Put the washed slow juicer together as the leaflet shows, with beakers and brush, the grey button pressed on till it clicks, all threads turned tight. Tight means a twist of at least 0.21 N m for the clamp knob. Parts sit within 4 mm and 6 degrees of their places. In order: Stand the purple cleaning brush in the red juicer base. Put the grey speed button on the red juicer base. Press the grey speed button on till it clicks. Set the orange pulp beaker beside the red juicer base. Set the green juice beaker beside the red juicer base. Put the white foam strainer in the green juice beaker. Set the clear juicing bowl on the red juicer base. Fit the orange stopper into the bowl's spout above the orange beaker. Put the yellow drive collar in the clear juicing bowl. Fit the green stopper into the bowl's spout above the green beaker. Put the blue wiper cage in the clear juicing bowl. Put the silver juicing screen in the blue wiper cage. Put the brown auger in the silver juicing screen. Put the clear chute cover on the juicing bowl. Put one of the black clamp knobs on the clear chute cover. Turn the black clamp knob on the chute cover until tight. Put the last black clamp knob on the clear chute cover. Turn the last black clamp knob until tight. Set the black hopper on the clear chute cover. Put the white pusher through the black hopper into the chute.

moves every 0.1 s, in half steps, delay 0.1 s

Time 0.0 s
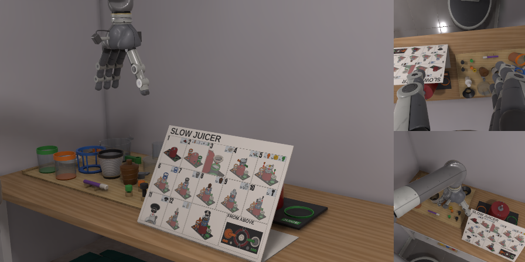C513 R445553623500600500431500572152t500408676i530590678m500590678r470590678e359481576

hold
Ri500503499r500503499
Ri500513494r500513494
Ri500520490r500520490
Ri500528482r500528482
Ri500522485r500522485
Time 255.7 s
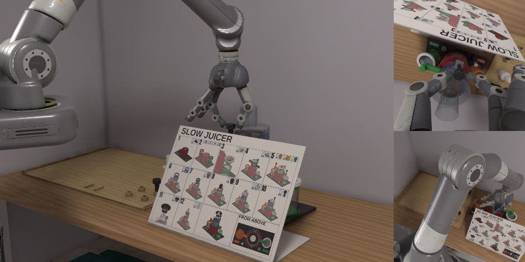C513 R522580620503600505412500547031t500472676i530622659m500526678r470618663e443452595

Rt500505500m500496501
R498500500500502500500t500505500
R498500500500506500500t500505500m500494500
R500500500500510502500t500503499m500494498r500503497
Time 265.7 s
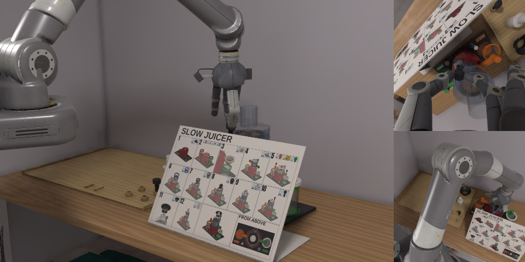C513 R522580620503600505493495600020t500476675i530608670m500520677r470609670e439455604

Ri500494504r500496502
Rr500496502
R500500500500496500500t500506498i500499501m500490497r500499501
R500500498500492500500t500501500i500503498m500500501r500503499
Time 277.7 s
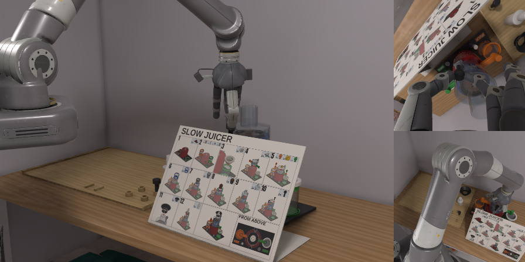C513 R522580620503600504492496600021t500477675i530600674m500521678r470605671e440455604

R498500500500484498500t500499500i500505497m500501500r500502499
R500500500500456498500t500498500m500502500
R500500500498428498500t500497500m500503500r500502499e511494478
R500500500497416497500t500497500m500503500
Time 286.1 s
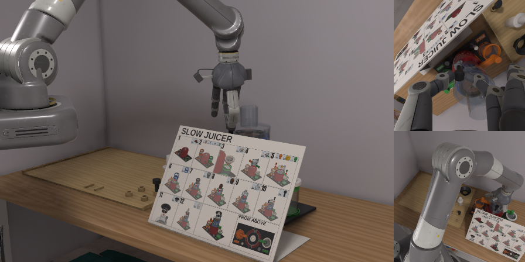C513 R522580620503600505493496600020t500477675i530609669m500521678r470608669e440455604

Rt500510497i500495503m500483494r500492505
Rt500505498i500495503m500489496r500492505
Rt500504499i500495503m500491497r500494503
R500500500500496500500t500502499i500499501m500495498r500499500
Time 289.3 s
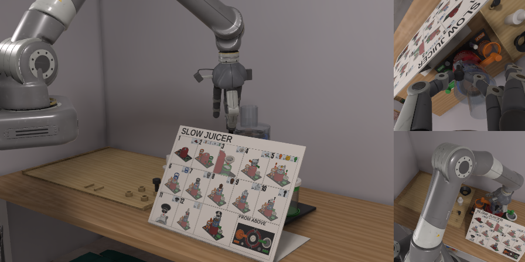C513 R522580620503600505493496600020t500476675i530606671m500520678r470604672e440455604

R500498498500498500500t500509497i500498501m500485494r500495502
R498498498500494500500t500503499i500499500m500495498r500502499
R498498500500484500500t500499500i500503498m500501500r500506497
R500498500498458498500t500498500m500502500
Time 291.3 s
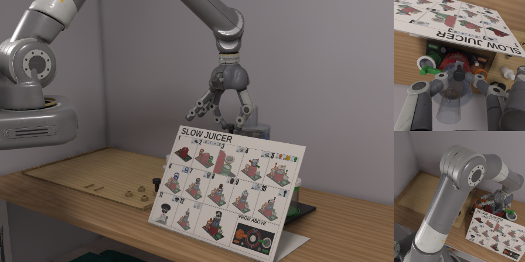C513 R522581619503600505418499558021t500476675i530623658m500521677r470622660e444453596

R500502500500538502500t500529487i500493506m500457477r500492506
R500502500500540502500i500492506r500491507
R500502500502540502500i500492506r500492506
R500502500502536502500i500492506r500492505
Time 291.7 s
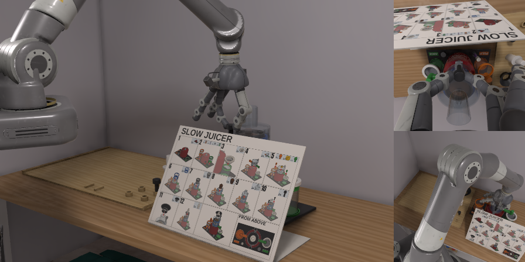C513 R522581620503600505439498579019t500478675i530614666m500520677r470613667e443454599

R500502500500522500500i500492505m500458477
Ri500492505r500496503
Rr500493504
Ri500493504r500494503
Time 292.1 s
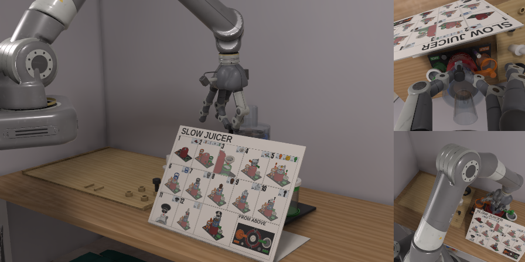C513 R522581620503600504447498585019t500478675i530605671m500520677r470607671e442454600

Rt500521491i500496502m500467484r500499500
R500500500500494500500t500507498i500501500m500488496r500503498
R500502500500484500500t500499500i500504498m500501500r500512493
R500502500500468500500t500498500m500502500
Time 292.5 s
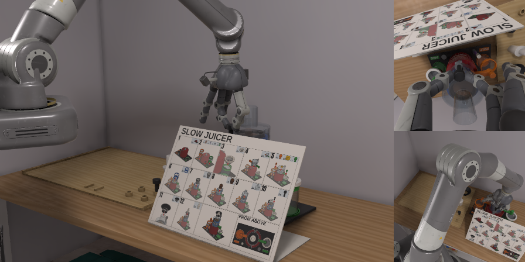C513 R522581619503600505440498580023t500476675i530605672m500522678r470602674e442454599

R500502500498452498500t500497500i500501499m500503500r500508495e504498489
R500502500498444498500t500497500
R498500500498446498500
R500498500500466498500
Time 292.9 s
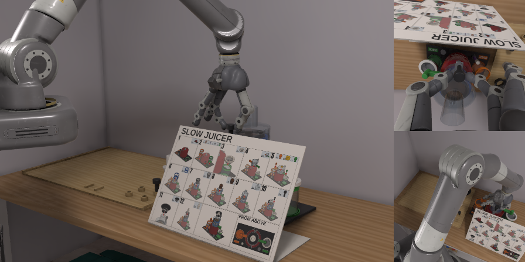C513 R522582620503600504416500554027t500473675i530605671m500524678r470607671e444453596

Ri500505497m500501500r500504497
Rt500499500i500512492m500502500r500510492
Ri500514490r500511492
Rt500503500i500515488m500497500r500514489
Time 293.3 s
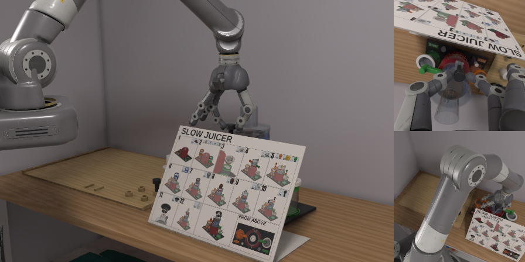C513 R522581620503600505413500550030t500472675i530615665m500526678r470615665e444453595

Rm500492500r500510492
R500500500500502500500t500504500m500495500
R500500500500504500500t500504500m500500501
R500500500500508500500t500505499i500499500m500492497
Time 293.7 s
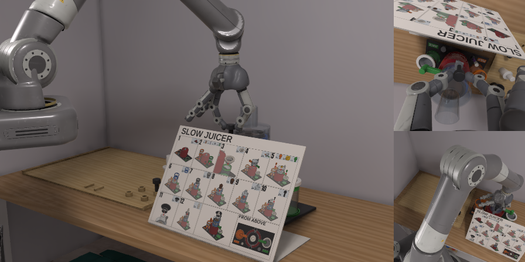C513 R522581620503600505414500551024t500475676i530624657m500522678r470624657e444453595

R500500500500522502500t500515494i500494505m500475489r500497503
R500500500500534502500t500525489i500493506m500460479r500493506
R500500500502538502500t500528487i500492506m500458477r500491508e494504517
R500500500502538502500t500528487i500492506m500458477r500492506
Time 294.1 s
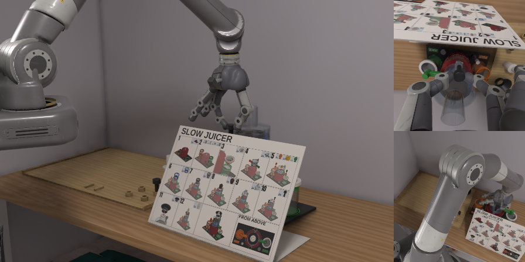C513 R522582620502600505430498571019t500477675i530616664m500520677r470618663e443454597

R500500500500528500500i500492506r500492506
R500498500500518500500i500492505r500493505
R500498500502514500500i500492505
R500498500500512500500i500492505
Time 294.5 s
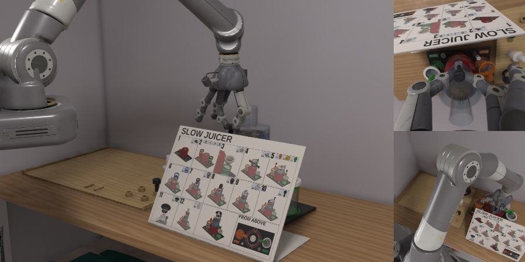C513 R522581620503600505441498581019t500477675i530607670m500520677r470607671e443454599

R500498500500512500500i500492505r500501499
R500500500500512500500i500492505
Ri500493504
R500498500500502500500
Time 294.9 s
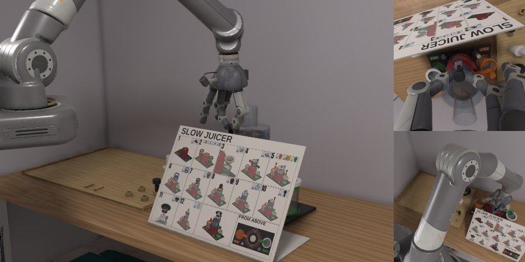C513 R522582620503600505447498584019t500477675i530598675m500520677r470603673e442454600

hold
hold
R500498500500494500500t500514495m500477491r500503498
R500498500500486500500t500501500i500501500m500499500r500501500
R500500498500468500500t500498500m500501500
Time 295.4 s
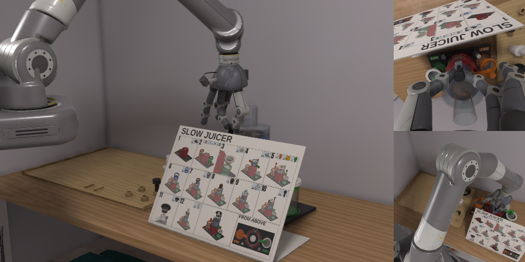C513 R522581620503600505443498582021t500476675i530597676m500521678r470602674e442454599

R500500500498452498500t500497500m500502500
R500500500498444498500m500502499
R500500500498446498500t500498500i500501499m500502500e506498489
R500500498498468498500i500503498m500502500r500501499
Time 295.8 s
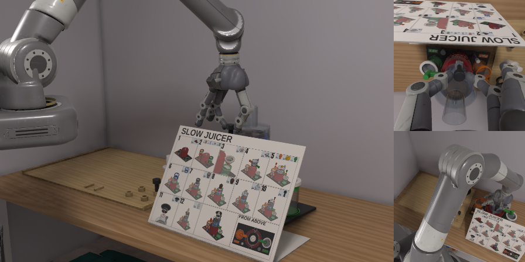C513 R522581620503600505418499558026t500474675i530598676m500524678r470603673e444453596

hold
Rt500500499r500503499
Rt500499500i500511493m500501500r500509494
Rt500503501i500524483m500497501r500521485
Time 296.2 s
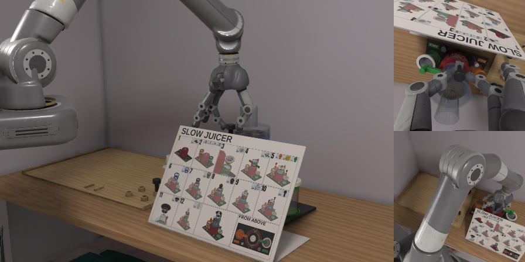C513 R522581620503600504413500550028t500473675i530601674m500525678r470605672e444453596

Rt500508501m500496500
R500500502t500505501m500495500
R500500502502504500500t500501500m500499500
R498500500502510500500t500509496i500499500m500483494r500500499
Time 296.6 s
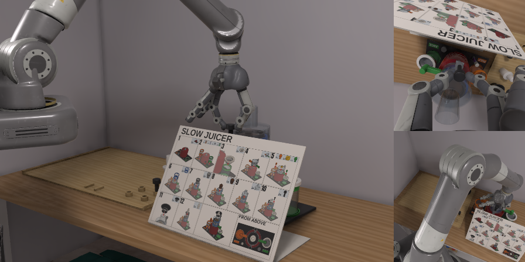C513 R522581620503600504414500550024t500476676i530624658m500523678r470623659e444453596

R498500500500522502500t500520491i500495504m500467485r500496503
R500500500500532502500t500529486i500493506m500456476r500493506
R500500500502538502500i500492506r500493506
R500500500502540502500t500529486i500492506m500457476r500494504
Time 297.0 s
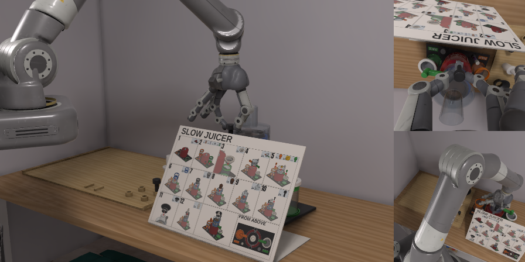C513 R522582620503600505425499566020t500477675i530619662m500521678r470615665e443454597

R500498500502540502500i500492506r500495504
R500498500500536500500i500492505r500495503
R500498502500522500500i500492505r500494504
Rt500528487i500492505r500495503
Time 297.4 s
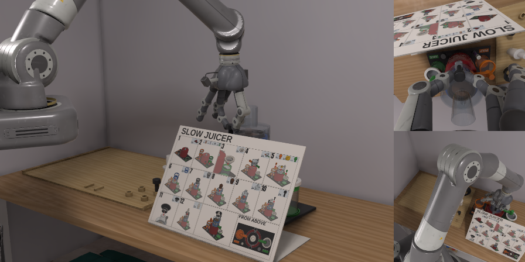C513 R522582620503600504446498584019t500478675i530609669m500521678r470609670e442454599

R500500500i500492505r500495503
Ri500492505
hold
Rt500522491i500498501m500466484
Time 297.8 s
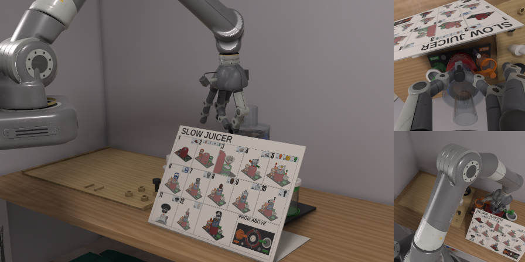C513 R522582620503600505447498585019t500478675i530600675m500521678r470604673e442454599

R500498500500494500500t500508498i500502499m500488496
R500498500500486500500t500499500i500503498m500501500r500501499
R500500500500468498500t500498500i500503498m500502500e501500494
R500500502498452498500t500497500m500503500
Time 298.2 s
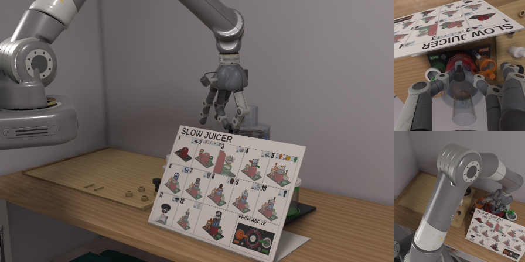C513 R522581620503600505436498577024t500476676i530601674m500523678r470603672e443454598

R498500502498444498500t500497500r500501500
R500500500498446498500m500502500
R500500498498468498500t500498499
R500500500500490500500t500499499i500503498r500502499
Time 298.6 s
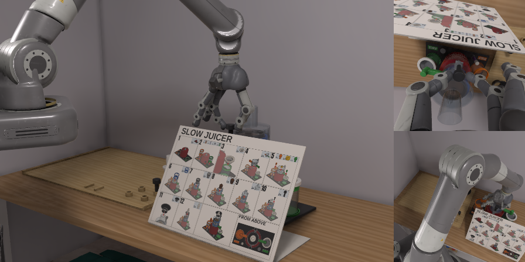C513 R522581620503600505414500551028t500473676i530602673m500525678r470605672e444453595

Rt500499500i500513492m500501500r500509494
Ri500516489m500501500r500513490
Rt500502501i500519486m500495500r500517486
Rt500509501i500513490r500513489
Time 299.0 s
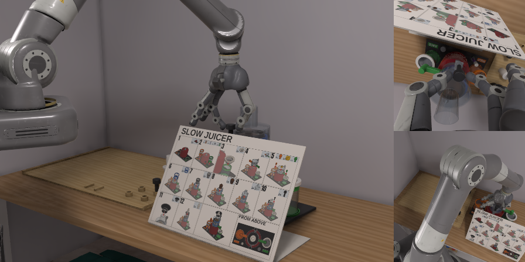C513 R522581620502600505413500550030t500472675i530614665m500526678r470613667e444453595

R500500500500502500500m500495500
R500500500500504500500t500499500m500494500
R498500500500508500500t500509496i500498501m500482493r500503497
R498500500500522500500t500519491i500495505m500467484r500498501
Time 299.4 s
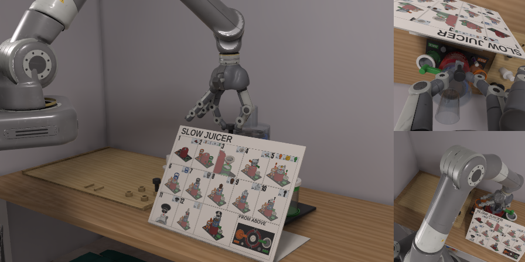C513 R522581620503600505414500552023t500475677i530625657m500522679r470621660e444453595

R500500500500534502500t500527487i500493506m500461478r500494505
R500500500502538502500t500527488i500492506r500493505
R500498500502540502500t500529487i500492506m500459477r500495504
R500498500502540502500t500529487i500492506m500457476r500496503e492502519
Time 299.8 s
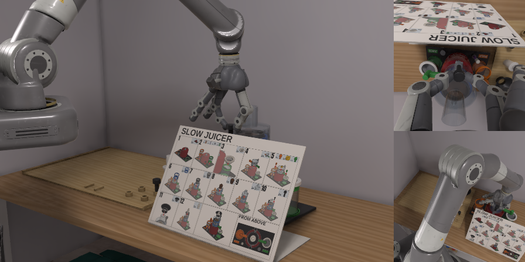C513 R522582620503600505430498571020t500477675i530616664m500520678r470612668e443454598

R500498500502536500500i500492505r500499501
R500498500500522500500i500492505
Ri500492505r500499500
Ri500492505r500499500
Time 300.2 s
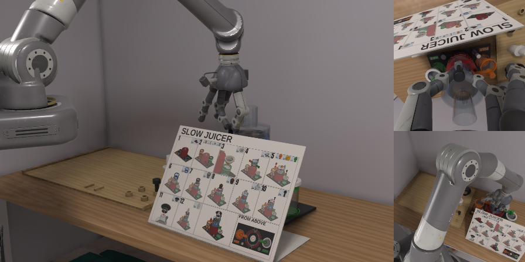C513 R522582620503600505447498585019t500477675i530607670m500520678r470609670e442454600

Ri500492504r500499501
Rt500522491i500496502m500466484r500498501
R500498500500494500500t500508498i500502499m500488496r500499501
R500498500500486500500t500499500i500506497m500501500r500500499
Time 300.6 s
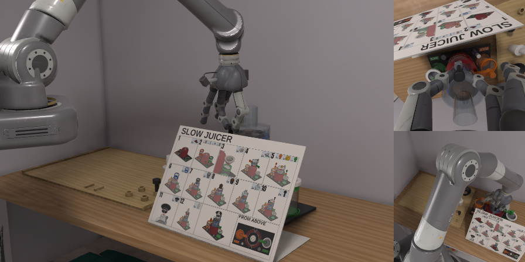C513 R522582620503600504446498584020t500477675i530599675m500520678r470606671e442454600

R500498500500468498500t500498500m500502500r500501499
R500500500498450498500t500497500m500503500
R500500500498444498500t500497499m500503499
R500500500498448498500
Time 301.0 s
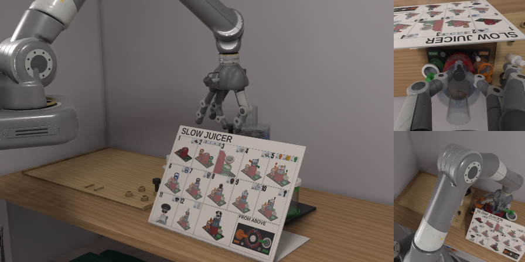C513 R522581620503600505425499566026t500474676i530604672m500523678r470607670e444453596

R498500500498468498500t500499500i500504498m500503500r500504498
R498500500500490500500i500512492r500510493
Rt500499501i500514490r500513491
Ri500511491
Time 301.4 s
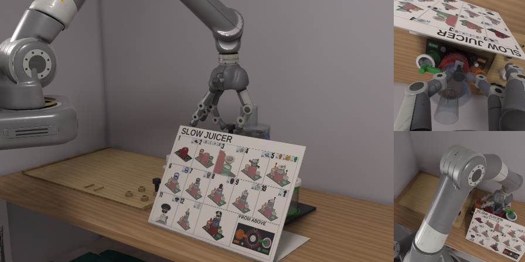C513 R522581620503600505413500550031t500472676i530614666m500526678r470615665e444453595

Rt500503500i500511491m500496500r500510492
R500500498t500505500m500495500
R500500498500502500500t500505500m500495500
R500500500500504500500t500505500m500495500
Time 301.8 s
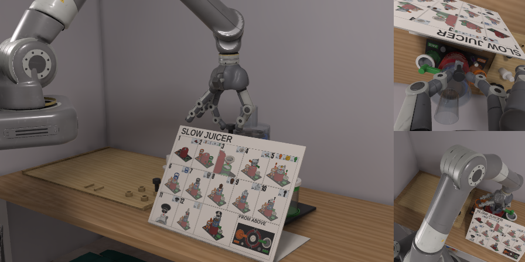C513 R522581620503600505413500550025t500474676i530624657m500523678r470624658e444453595

R500500500500508500500t500505498i500499500m500492497r500499500
R498500500500522500500t500515494i500496504m500475490r500497503
R498500500502534502500t500526488i500493506m500461479r500493506e492504517
R500500500502538502500t500529486i500492506m500458476r500492506
